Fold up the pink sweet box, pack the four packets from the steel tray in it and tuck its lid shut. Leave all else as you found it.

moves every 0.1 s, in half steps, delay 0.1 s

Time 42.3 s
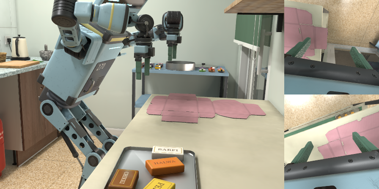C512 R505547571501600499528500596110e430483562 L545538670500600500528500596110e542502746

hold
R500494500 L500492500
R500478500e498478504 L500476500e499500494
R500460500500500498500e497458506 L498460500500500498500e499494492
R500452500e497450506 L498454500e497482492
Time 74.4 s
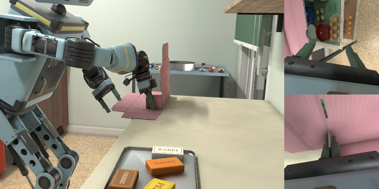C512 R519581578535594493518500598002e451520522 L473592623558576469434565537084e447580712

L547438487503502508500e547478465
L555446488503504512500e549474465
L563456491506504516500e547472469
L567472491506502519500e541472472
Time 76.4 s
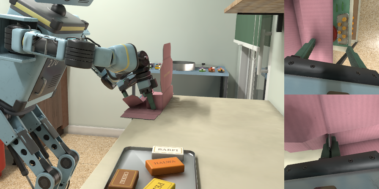C512 R519581577535594492520501598002e451520523 L501584618546583469428556541087e462572703

hold
L505538506
L506540503
L507540505
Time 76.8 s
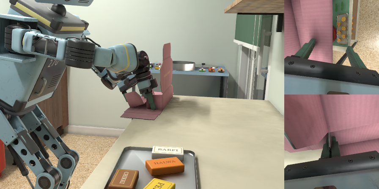C512 R519581577535594492520501598002e451520523 L502585618545583469428555542087e462572703

hold
hold
hold
hold
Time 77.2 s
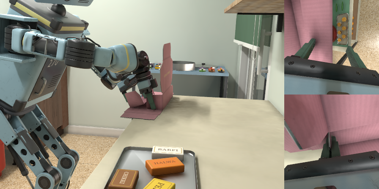C512 R519581577535594492520501598002e451520523 L502585618546583469428556541087e461572703

L495514513510500515500
L486488520510504517500
L476464525508506519500e518482500
L467450530506504517500e520480502
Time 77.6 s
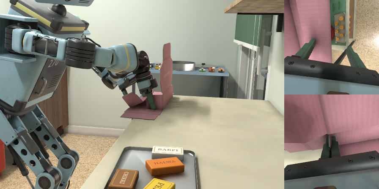C512 R519581577535594492520501598002e451520523 L499582620541586470426550545085e462571703

L454464541508504521500e520476518
L445484554509504529500e523464544
L459494569511502529500e523452566
L476500579513500527500e518448577
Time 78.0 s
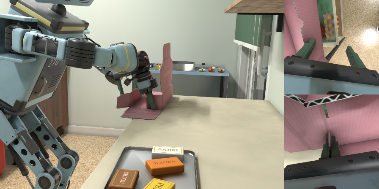C512 R519581577535594492519501598002e451520523 L489575630525593473421535550085e467565708

L486502580513500525500e512444581
L492502579510500523500e504440582
L507502572506500517500e496446577
L526504562501500512500e486462564
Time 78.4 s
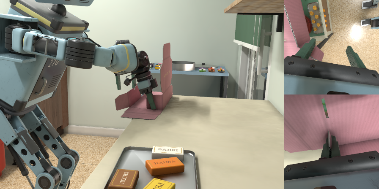C512 R519581577535594492519501598002e451520523 L486574647509598481417518552085e469553726

L550504541496500504500
L568504519492502501500
L576504494488502505500
L571504471487502509500
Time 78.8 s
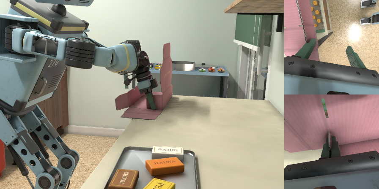C512 R519581577535594492519501598002e451520523 L497575655505597477417517553085e467548735

L553502446489502511500
L531498430493502513500
L509498431497500512500
L494500442501500510500
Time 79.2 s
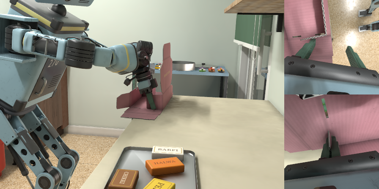C512 R519581577535594492519501598002e451520522 L506574643496595470416513553085e473549725

L493500467
hold
hold
L502504500
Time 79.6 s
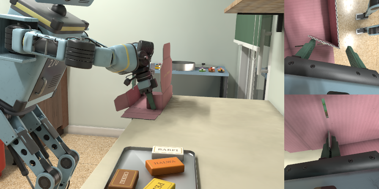C512 R519581577535594493519501598002e451520523 L505574637493595471416510553085e476549717

hold
hold
hold
L502504500
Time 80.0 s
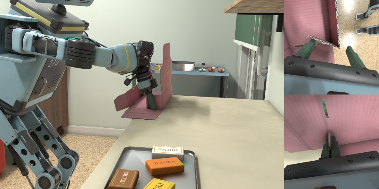C512 R519581577535594493519501598002e451520523 L505574637493595471416510553085e476549717

hold
hold
hold
L501502488500500502460
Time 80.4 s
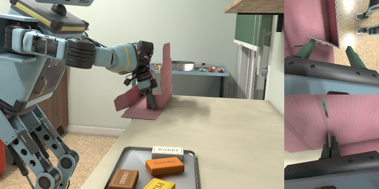C512 R519581577535594493519501598002e451520523 L505574637493595471416510553085e476550718

L498502478500500502460
L495500472500500500460
L495500468500500500460
L495500470500500500463
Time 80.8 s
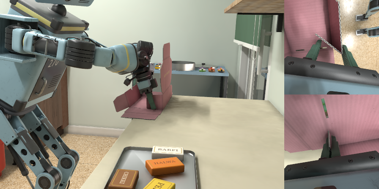C512 R519581577535594493519501598002e451520523 L503574633493595471416510553048e476550715

L498500476
L500500484
hold
hold
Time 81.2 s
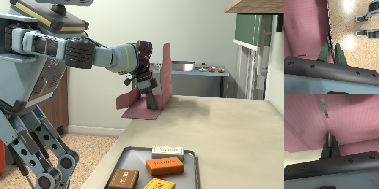C512 R519581577535594493518501598002e451520522 L503574629493595471416510553019e478550711

hold
L514502503500500500540
L525500505500500500540
L527498509500500502540
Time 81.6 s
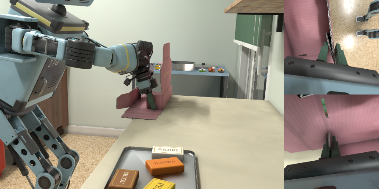C512 R519581577535594493518501598002e451520522 L504574629493595471415510553027e478550710

L523492510
L518468514e511474509
L512444517e518454516
L508432519e520444520
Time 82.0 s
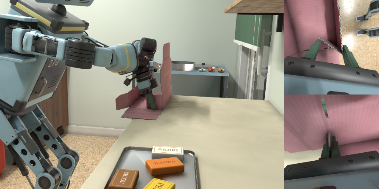C512 R519581577535594493518500598002e451520522 L508568632492595471415509553060e479547711

L508436517e516446518
L505462512e509466511
L504488502
hold
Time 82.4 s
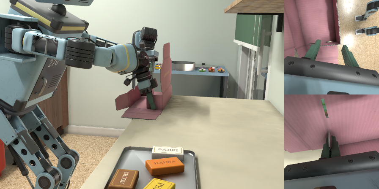C512 R519581577535594493518501598002e451520523 L508557635492595471416509553060e482536715

hold
hold
hold
L523482486492510479460
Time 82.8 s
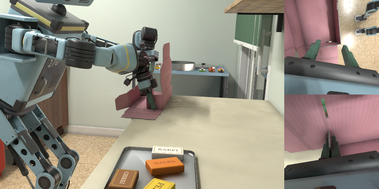C512 R519581577535594493518501598002e451520523 L509557635492595471416509553060e483536715

L544460473485520455460
L553444466480526442460
L559440464478528438463
L560438462477528436500
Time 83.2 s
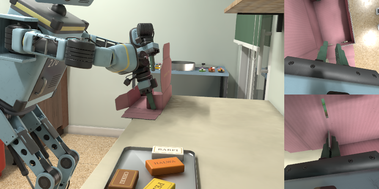C512 R519581577535594493518501598002e451520523 L517547629519589459433542561015e483534716

L562440461478528440500e495498515
L569454467483520455500
L580470474491512473500
L586492475
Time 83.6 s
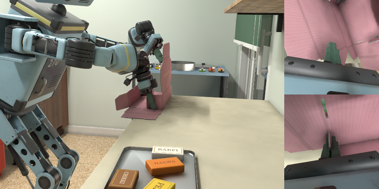C512 R519581577535594493518501598002e451520523 L531535622542570442467571562000e482534718

L586510479
L573516482
L549512491
L495502511498498498500
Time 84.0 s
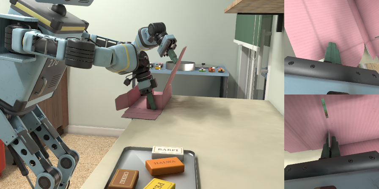C512 R519581577535594493518501598002e451520522 L547536618542569441470572563000e485532709

L447496534e484508556
L436508565500500500500
L452526585500504502500
L489552590499522508500
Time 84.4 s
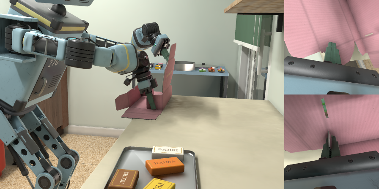C512 R519581577535594493518501598002e451520523 L537537628543568441471573562000e482534719

L521570584498542516500
L539574568494546519500
L542572552492542519500
L539564532492534517500
